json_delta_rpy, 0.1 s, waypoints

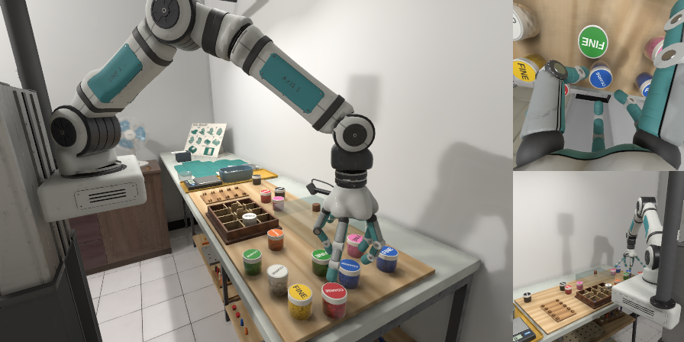R 526 -422 958, 2 -1 -100, 72 -69 2, 57, tips 0 -36 146, 113 -37 129, 21 30 147, -22 30 147, -112 -37 130. Base. Camera 138 -745 1264, 45 85 -25, 88 -48 -4

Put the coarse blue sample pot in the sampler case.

{"arm": {"position": {"x": 2.3, "y": -7.4, "z": -15.0}, "rotation": {"roll": -0.3, "pitch": -0.1, "yaw": 0.0}, "thumb": {"thumb_x": 0.0, "thumb_y": -0.8, "thumb_z": 0.0}, "index": {"index_x": 0.1, "index_y": 0.0, "index_z": -0.1}, "middle": {"middle_x": 0.1, "middle_y": 0.0, "middle_z": 0.0}, "ring": {"ring_x": -0.1, "ring_y": -0.8, "ring_z": -0.1}, "little": {"little_x": 0.6, "little_y": 0.1, "little_z": 0.8}}, "base": {"forward": -0.4, "left": 0.1, "turn_left": 0.0}}
